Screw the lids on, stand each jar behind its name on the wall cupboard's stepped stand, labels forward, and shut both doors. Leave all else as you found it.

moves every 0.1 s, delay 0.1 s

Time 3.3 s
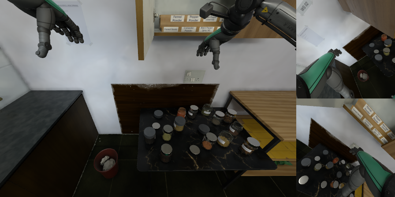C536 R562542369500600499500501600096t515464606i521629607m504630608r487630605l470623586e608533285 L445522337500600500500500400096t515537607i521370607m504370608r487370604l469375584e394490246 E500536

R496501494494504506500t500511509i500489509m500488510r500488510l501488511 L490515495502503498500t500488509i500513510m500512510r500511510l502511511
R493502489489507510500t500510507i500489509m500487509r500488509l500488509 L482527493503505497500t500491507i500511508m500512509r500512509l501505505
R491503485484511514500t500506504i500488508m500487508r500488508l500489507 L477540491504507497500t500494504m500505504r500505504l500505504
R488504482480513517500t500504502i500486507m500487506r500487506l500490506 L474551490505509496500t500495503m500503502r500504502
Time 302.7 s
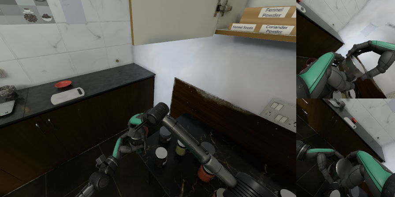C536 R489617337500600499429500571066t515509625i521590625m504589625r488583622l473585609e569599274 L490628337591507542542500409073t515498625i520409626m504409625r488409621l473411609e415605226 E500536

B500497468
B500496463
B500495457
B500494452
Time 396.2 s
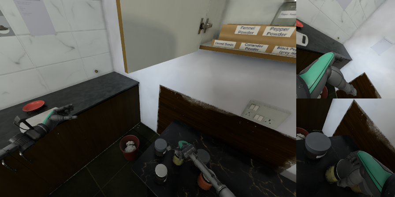C536 R556689356500600500520500598066t515506626i521587626m504587625r487582622l472583609e572607258 L401609370580514558559500419096t515513623i521394624m503392625r488392621l472396602e382573244 E500536

R499452500500499501500 L552516486502516498500
R495448500500496501500e520496493 L557517485501518498500
R491447500500491500500 L558517485501519498500
R484449500500484500500 L558517485501519499500
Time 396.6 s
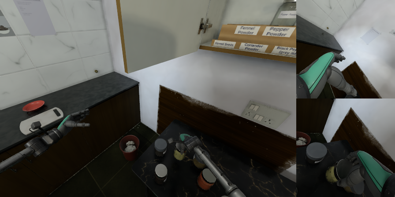C536 R555670356500600500517500599066t515506626i521587626m504587625r487582622l472583609e579607253 L423615364592510539539500408096t515514622i521395624m503392624r488391621l472394601e385576247 E500536

R476453500500477500500 L558517484501519499500
R470458499500471500500 L558516484500518499500
R467464499499468500500 L558515484500518499500
R467469498499466500500 L556513484500517499500
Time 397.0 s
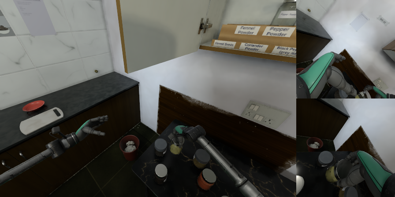C536 R545652356500600501482499598066t515506626i521587626m504587625r487582622l472584609e587603255 L447622356599508513513501401096t515514622i521395624m503392624r488391621l472394601e389581252 E500536

R466473498500466500500 L550512486499515500500
R466476498500466500500 L538509489499511500500
R467478497500466500500 L526506492500508500500
R467478497500466501500 L515503495500505500500
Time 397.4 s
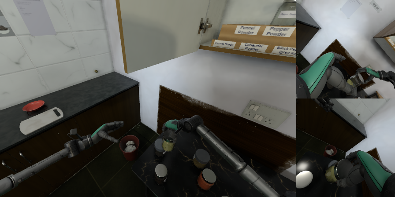C536 R531641355501600500439500579066t515506626i521587626m504587625r487582622l472584609e590598263 L466626350600507494494500400096t515514622i521395624m503392624r488391621l472394601e394585258 E500536

R467479496500466501500 L506501498
R468480496500466501500
R469481495500466500500
R470481495500466500500
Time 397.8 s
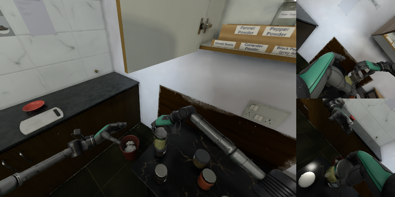C536 R518634353500600501409500541066t515506626i521587626m504587625r487582622l472584609e587593274 L469627349599507491491500400096t515514622i521395624m503392624r488391621l472394601e396585260 E500536

R471481494500466500500
R471481493500466500500
R472481493500466500500
R472481493499466500500
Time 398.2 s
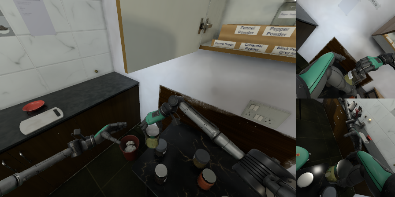C536 R506626350500600501400500493066t515506626i521587626m504587625r487582622l472584609e578587285 L469627349599507491491500400096t515514622i521395624m503392624r488391621l472394601e396585260 E500536

R473482493499466500500
R475483493500469500500
R478484493500472500500
R483487494500478500500
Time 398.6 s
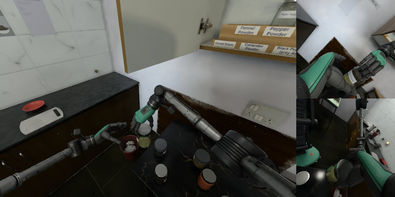C536 R496620347500600501414500449066t515506626i521587626m504587625r487582622l472584609e564579295 L469627349599507491491500400096t515514622i521395624m503392624r488391621l472394601e396585260 E500536

R488491495500485500500
R494494497500492500500
hold
hold
